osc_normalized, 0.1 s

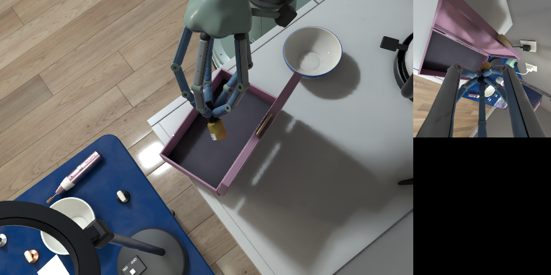R 599 -46 935, 55 -9 -83, 49 -77 41, 11, tips 0 -11 191, 11 -4 190, 6 8 191, -8 12 190, -14 -4 191. Camera 846 62 1528, -31 -17 -94, -15 98 -13

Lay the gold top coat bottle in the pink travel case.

[-0.018, 0.000, -0.102, 0.053, 0.004, -0.056, 1.00, 0.000, 0.000, 0.000, 0.000, 0.000, 0.000, 0.000, 0.000, 0.000, 0.000, 0.000, 0.000, 0.000, 0.000, 0.000]
